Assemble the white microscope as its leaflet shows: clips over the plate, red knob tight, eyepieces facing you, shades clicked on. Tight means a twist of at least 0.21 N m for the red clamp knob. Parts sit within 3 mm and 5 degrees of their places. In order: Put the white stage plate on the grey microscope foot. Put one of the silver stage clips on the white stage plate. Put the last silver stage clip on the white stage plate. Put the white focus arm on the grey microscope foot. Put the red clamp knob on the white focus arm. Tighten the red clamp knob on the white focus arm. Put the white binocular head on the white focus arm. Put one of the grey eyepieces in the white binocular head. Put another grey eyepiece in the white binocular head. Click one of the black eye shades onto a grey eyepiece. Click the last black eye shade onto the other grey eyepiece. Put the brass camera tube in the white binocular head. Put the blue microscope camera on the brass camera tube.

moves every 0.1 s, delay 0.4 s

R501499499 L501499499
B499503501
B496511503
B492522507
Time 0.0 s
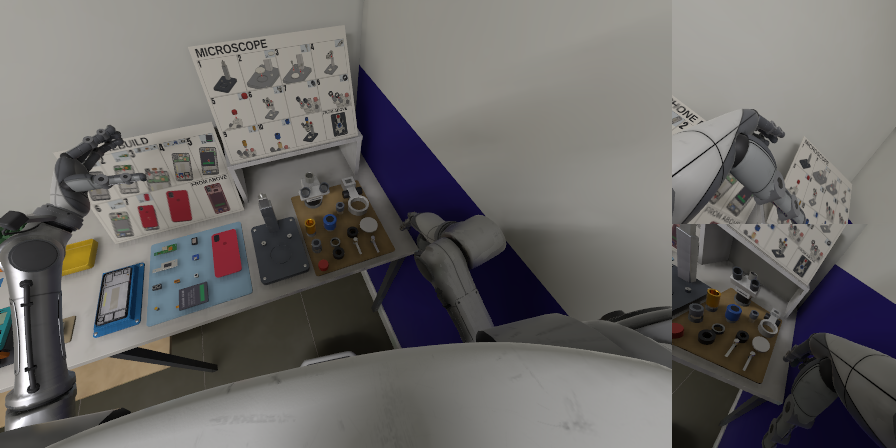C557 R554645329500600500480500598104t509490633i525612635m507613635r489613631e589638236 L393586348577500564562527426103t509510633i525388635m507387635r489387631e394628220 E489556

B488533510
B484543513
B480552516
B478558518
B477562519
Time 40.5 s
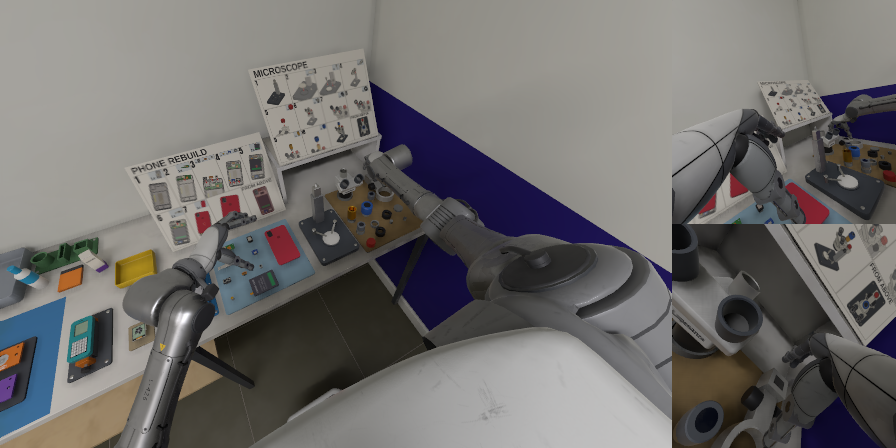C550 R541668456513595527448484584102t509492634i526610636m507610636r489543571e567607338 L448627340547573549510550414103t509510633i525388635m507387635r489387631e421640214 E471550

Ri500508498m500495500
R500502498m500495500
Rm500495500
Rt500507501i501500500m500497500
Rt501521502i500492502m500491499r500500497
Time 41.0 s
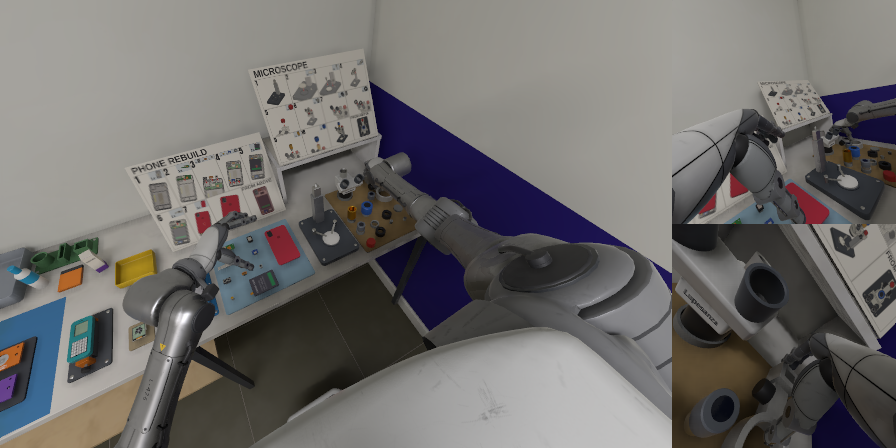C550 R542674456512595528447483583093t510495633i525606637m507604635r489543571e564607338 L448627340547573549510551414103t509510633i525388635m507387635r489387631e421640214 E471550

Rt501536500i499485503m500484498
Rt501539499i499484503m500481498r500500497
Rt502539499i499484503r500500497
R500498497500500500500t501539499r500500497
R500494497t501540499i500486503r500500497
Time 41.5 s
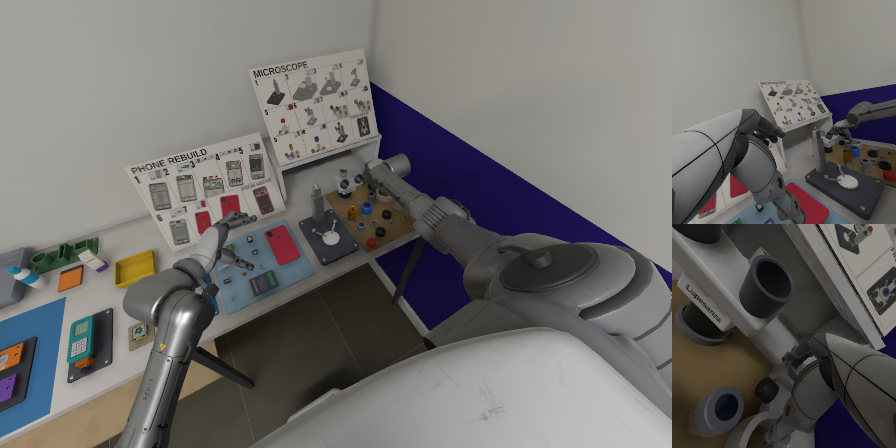C550 R542675456513595528447483583092t510496634i526609636m507601635r489543571e563607338 L448627340548573549510550414103t509510633i525388635m507387635r489387631e421640214 E471550

R500489497t501540499r500501497
R501482498t501540498i499488502m499482498r500501497
R503476497t501539499r500501497
R508468493t501538498m499481498r500501497
R512460488501500500500t501537498
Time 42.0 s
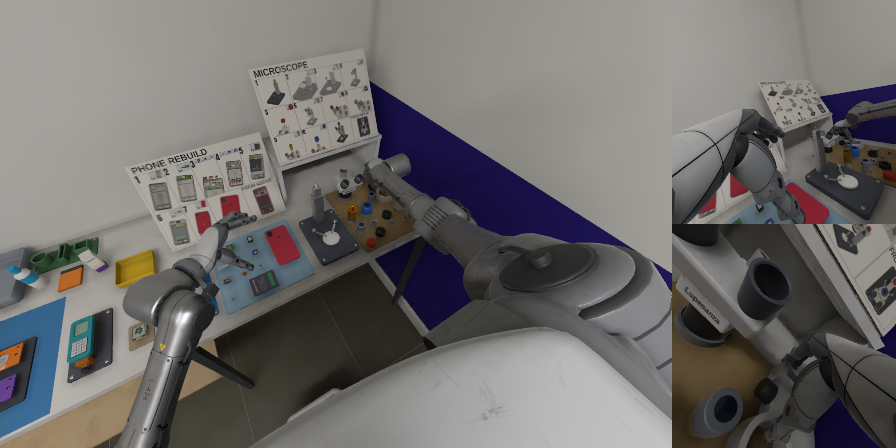C550 R542675455512595527448483584089t510497634i525605637m507599635r489543566e564607338 L448627340548573549510550414103t509510633i525388635m507387635r489387631e421640214 E471550

R510456481503500501500t501537498r500501499
R505456475504499501500t501537498r500502499
R496458470505499500500t501537498m499480497
R487461468505500500500t501537498
R478465466505500500500t500537498
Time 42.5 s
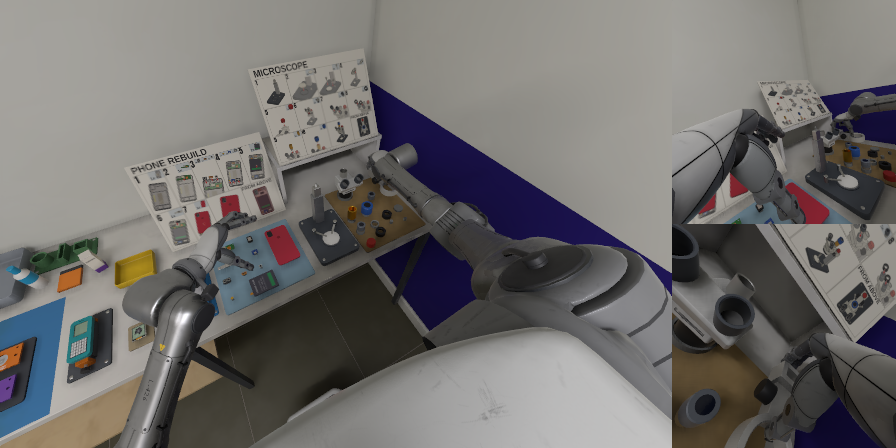C550 R544665454513595528448483583087t510499634i525604637m507600635r489545561e575609334 L448627340548573549510550414103t509510633i525388635m507387635r489387631e421640213 E471550

R474468466504500501500t500537498i500490502
R470471467503500501500t500537498
R468474468502500500500t500537498
R465476468t500537498
R463478468499499500500t500537498
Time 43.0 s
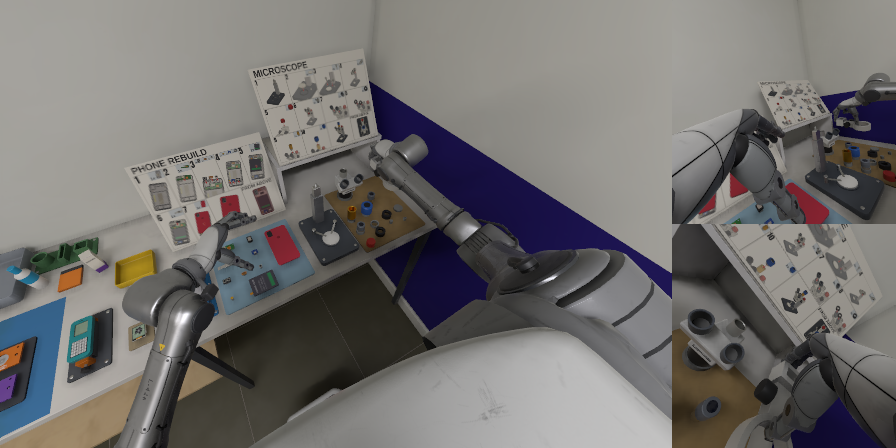C550 R543644441512593536448475582087t510499634i525604637m507600635r489547560e587615323 L448627340548573549510550414103t509510633i525388635m507387635r489387631e420640214 E471550

R461479469498499500500t500537498m500480498
R460480470496499500500t500537498
R459482470495500499500t500537498
R459484471494500499500t500537498m499480498
R458486471494499499500t500537498
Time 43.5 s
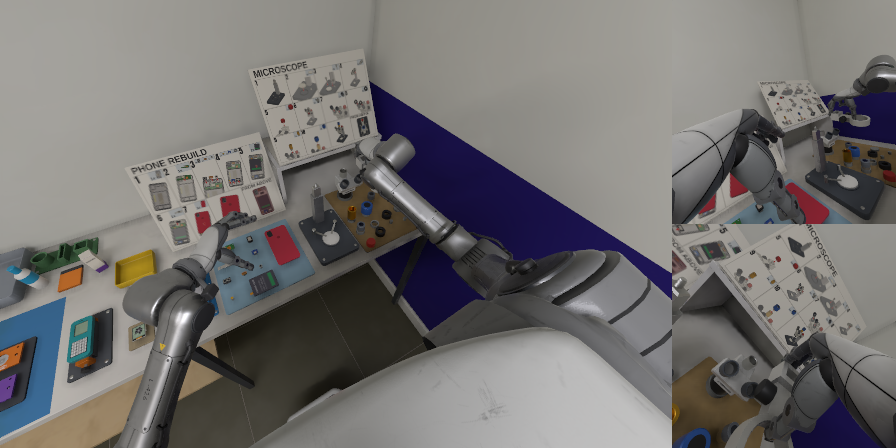C550 R526630423511591540448471580087t510499634i526605637m507600635r489547560e584620318 L448627340548573549510550414103t509510633i525388635m507387635r489387631e420640214 E471550

R457488471494499500500t500537498
R457492472495500500500t500537498
R460496474t500537498
R468502479498499499500t500537498
R478506485t500537498
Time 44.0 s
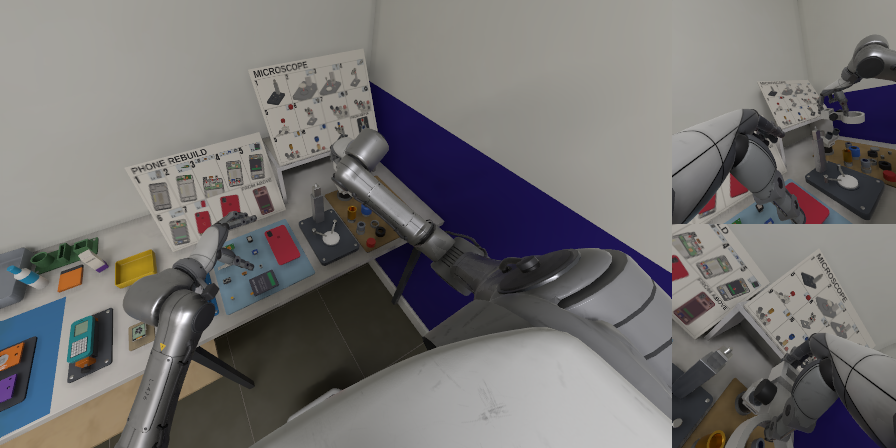C550 R506623408511594533447478582087t510499634i526605637m507600635r489547560e572622321 L448627340548573549510550414103t509510633i525388635m507387635r489387631e421640214 E471550

R489507492t500537498
R496505496500500500500t500537498
Rt500537498
Rt500537498
Rt499537498i499490502
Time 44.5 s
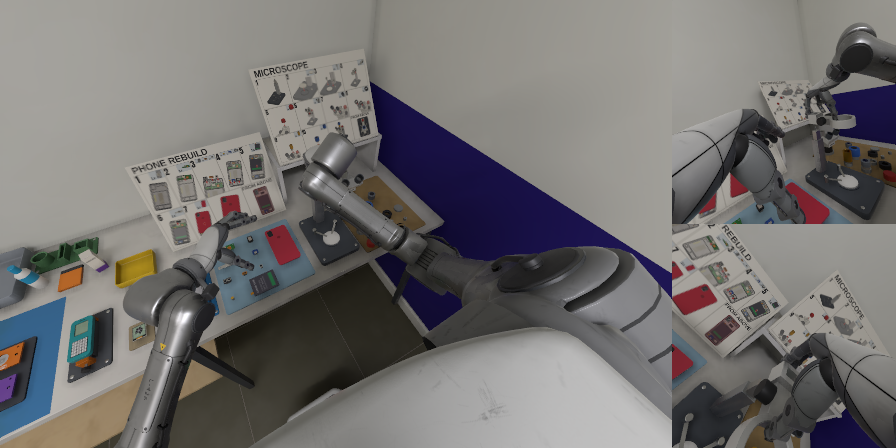C550 R489623397512595528447482583087t510499634i526605637m507600635r489547560e560624322 L449627340548573549510550414103t509510633i525388635m507387635r489387631e421640214 E471550

Rt499537498
Rt499537498
Rt499537498
Rt499537498
Rt499537498
R500498498499500500500t499537498
R500497499497501502500t499537498
R500496499495502503500t499537498
R500496499494502503500t499537498
R500497499496501502500t499537498i500490502
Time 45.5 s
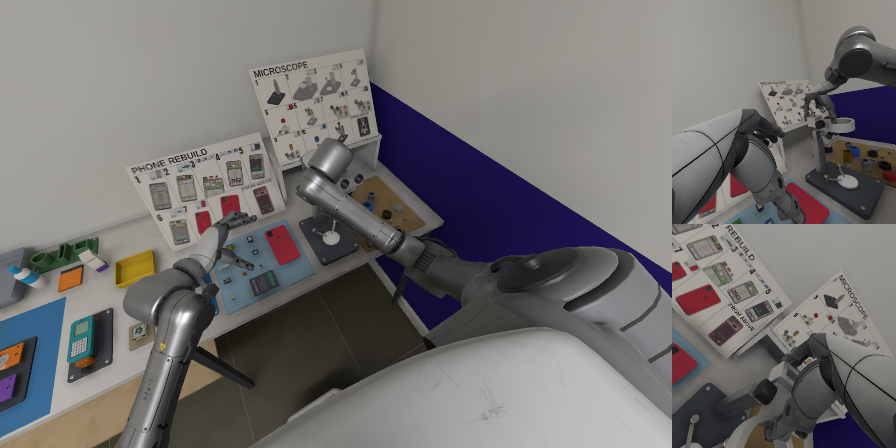C550 R488625396511595528447482583087t510499634i526605637m507600635r489547560e559625321 L448627340548573549510550414103t509510633i525388635m507387635r489387631e421640214 E471550

Rt499537498
Rt499537498
R500498498500500500500t499537498
Rt499537498
Rt499537498
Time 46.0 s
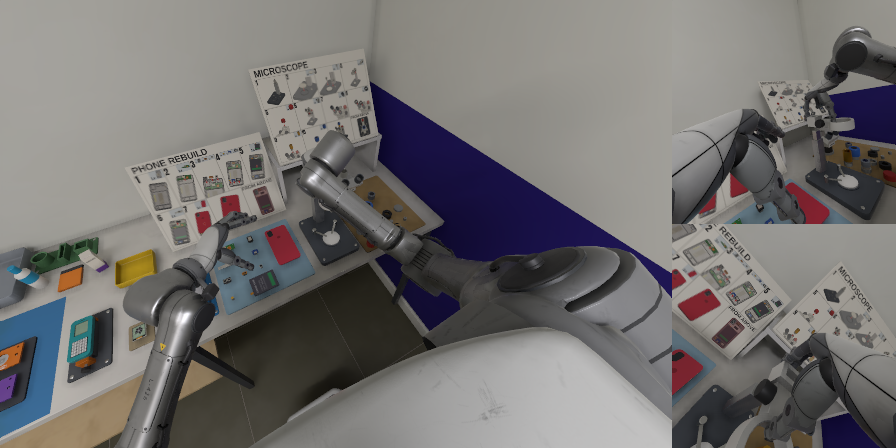C550 R488625396508598521449486585087t510499634i526605637m507600635r489547560e557625321 L448627340548573549510550414103t509510633i525388635m507387635r489387631e421640214 E471550

Rt499537498
Rt499537498
Rt499537498
R501498499t499537498
Rt499537498i499491502
Rt499537498
Rt499537498
Rt499537498
Rt499537498
R500499498t499537498
R500501498t499537498
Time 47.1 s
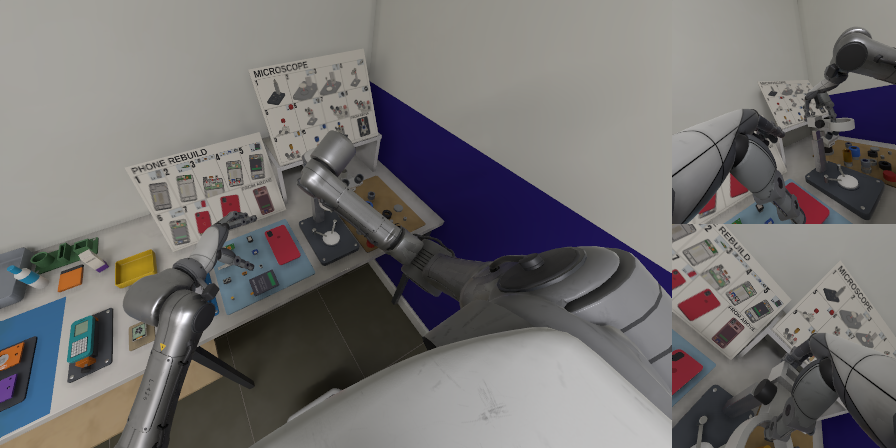C550 R488625397508598521449486585087t510499634i526605637m507600635r489547560e557625321 L448627340548573549510550414103t509510633i525388635m507387635r489387631e421640214 E471550

R500503498t499537498
R500504498t499537498
R500504498t499537498
R499503499t499537498
R499503499500500501500t499537498
R499503498t499537498
R500503498t499537498
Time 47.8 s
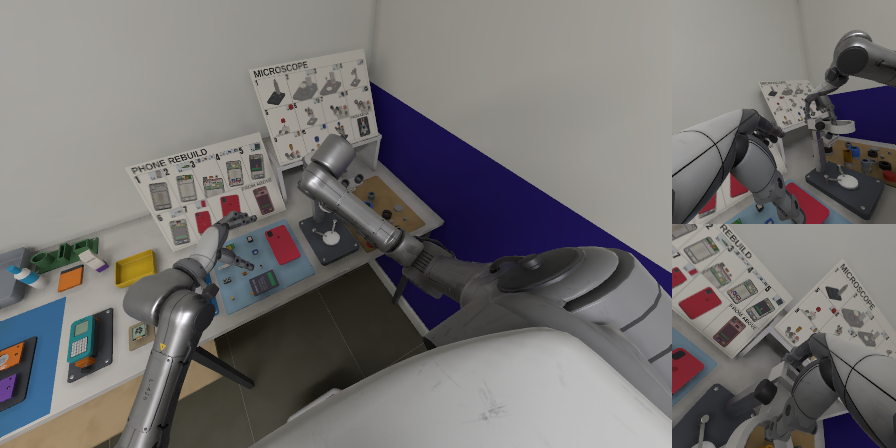C550 R488627396508598520449486585087t510499634i526605637m507600635r489547560e558625320 L448627340548573549510550414103t509510633i525388635m507387635r489387631e421640214 E471550

R500503498t499537498
R500504498t499537498
R500504498t498537498
R500504498t498537498
R500504498t498537498
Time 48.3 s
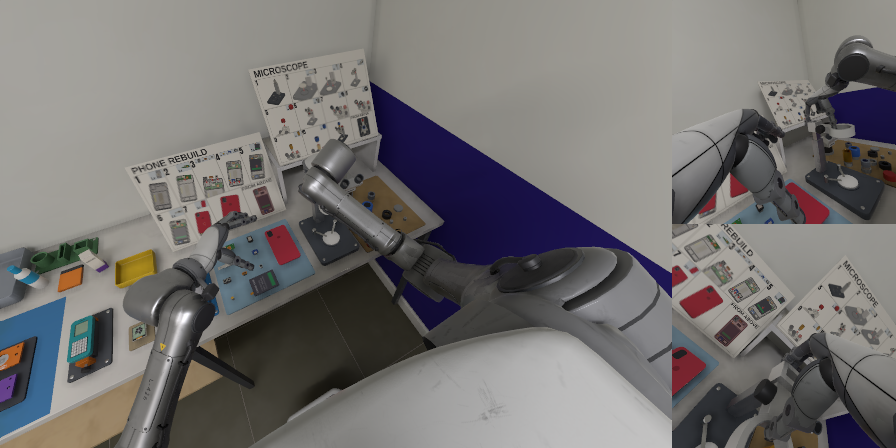C550 R487630397507598520449486585087t510499634i526605637m507600635r489547560e558626319 L448627340548573549510550414103t509510633i525388635m507387635r489387631e421640214 E471550

R500503498t498537498
R500503498t498537498i500491502
R500503498t498537498
R500503498t498537498
R500503498t498537498
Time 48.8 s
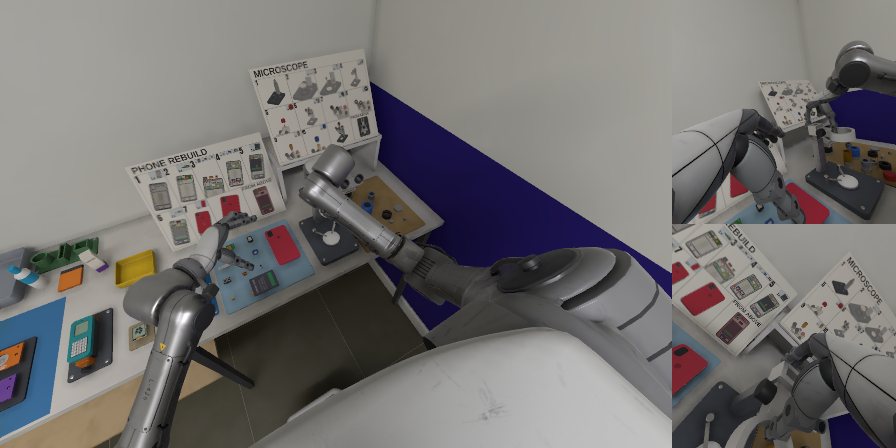C550 R487633396507598520449486585087t510500634i526606637m507601635r489547560e559627317 L448627340548573549510550414103t509510633i525388635m507387635r489387631e421640214 E471550

R500504498t498537498
R500504498t498537498
R500504498t498537498
R500503498t498537498
R500503498t498537498i500492502
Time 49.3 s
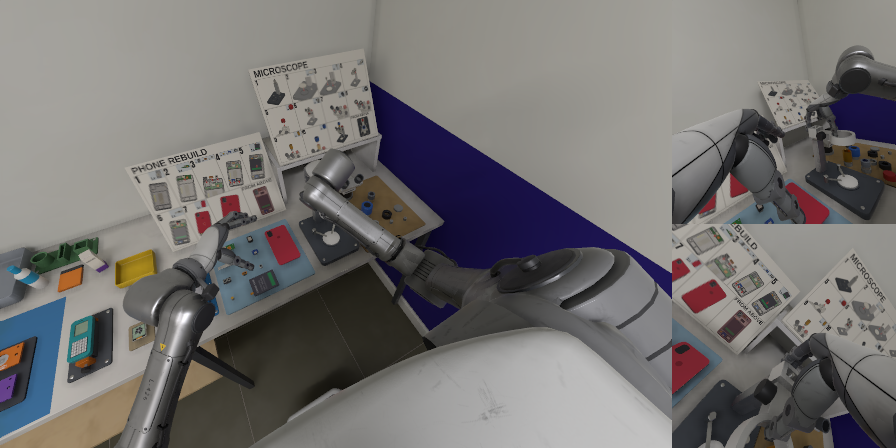C550 R487636396507598521449486585087t510500634i526606637m507601635r489547560e559628316 L448627340548573549510550414103t509510633i525388635m507387635r489387631e421640214 E471550

Rt498537498
Rt498537498
Rt498536498
Rt498536498
R500501499t498527500i500493502m500484500
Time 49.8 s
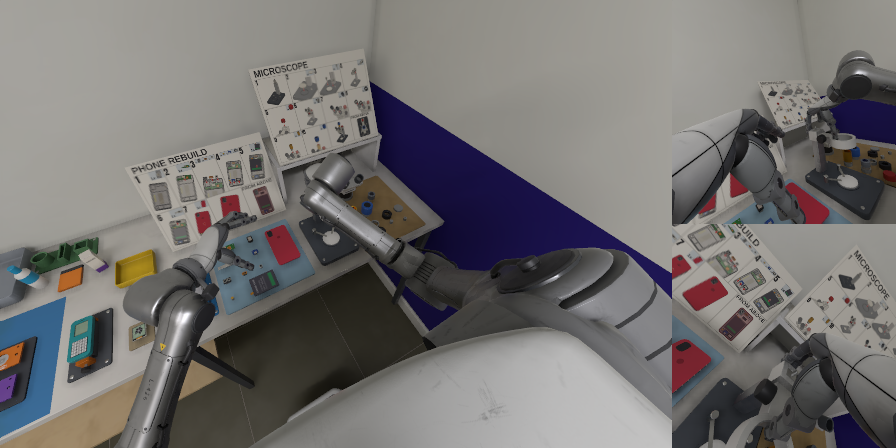C550 R487639397507598521450485585087t510500634i526606637m507601635r489547560e559629315 L448627340548573549510550414103t509510633i525388635m507387635r489387631e421640214 E471550

R500500499t499509501i500498501m500495500
R500499498t500499500i500501500m500501500
R500499499
Ri500499500
Rt500500501m500501500
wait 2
Rm500499500
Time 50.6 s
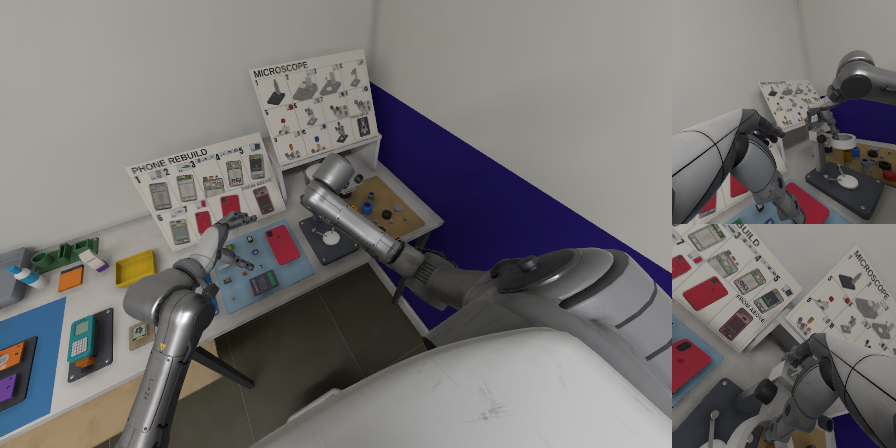C550 R487639397507598520450486585091t510497634i526607636m507603636r489547560e559629315 L448627340548573549510550414103t509510633i525388635m507387635r489387631e421640214 E471550

Rt500501499
hold
R500498499
R500494499
R500488498i500499500
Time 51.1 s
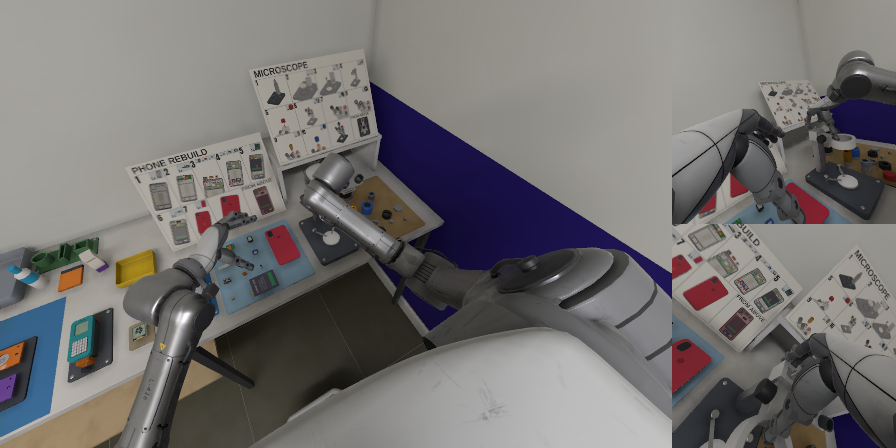C550 R487639397507598520449486585092t510497635i526606636m507603636r489547560e559629315 L448627340548573549510550414103t509510633i525388635m507387635r489387631e421640214 E471550

R500479498
R502473499t500501500i500502499r500496511
R510471498500498500500t501504500i500499499m500501500
R519474495500495500500t501507500i500495499
R529482492501489500500t502509500i500492500r500500503
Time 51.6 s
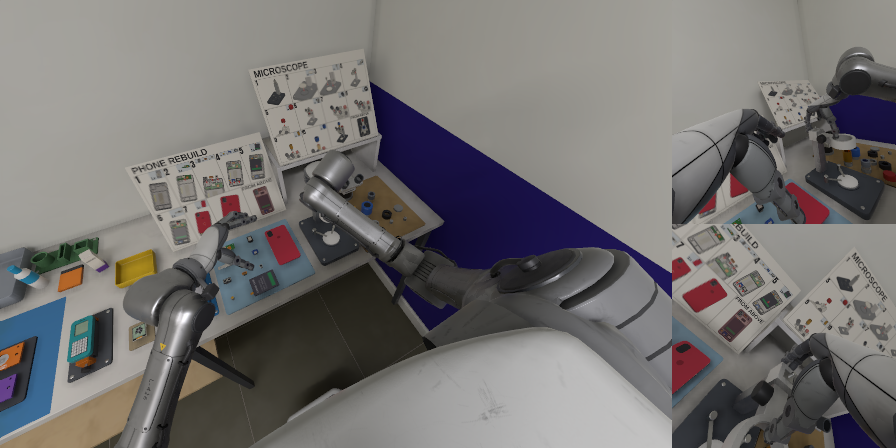C550 R487637397507598520449486585091t510497634i526606637m507603636r489547560e559628316 L448627340548573549510550414103t509510633i525388635m507387635r489387631e421640214 E471550

R535490491503484500500t502510500i500491500
R537497490505481499500t502511500i500490500
R535502490506481499500t502510500i500489500
R533507489506481499500t502510500i500490500
R532509489506481499500t501509500i500490500
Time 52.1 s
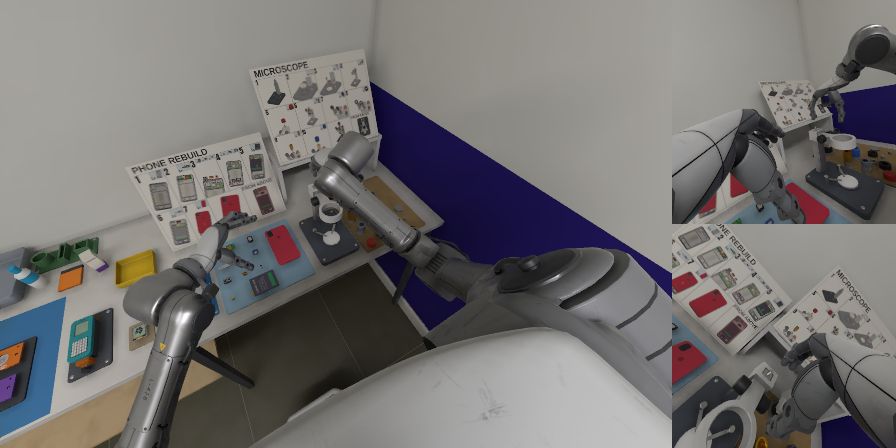C550 R496624395504597522440484579080t511506634i526600636m507604636r489543571e565625319 L448627340548573549510550414103t509510633i525388635m507387635r489387631e421640214 E471550

R531512489505481498500t500498500i499500500m500499500
R530515489503481497500t500510498i499494499m500490499r500500498
R528517488501481496500t500498500i500497500m500499500r500501500
R526519489499481495500t500502500i500495500m500498500r500500501
R523522489497481495500t500499501i500497500m500498500r500500501
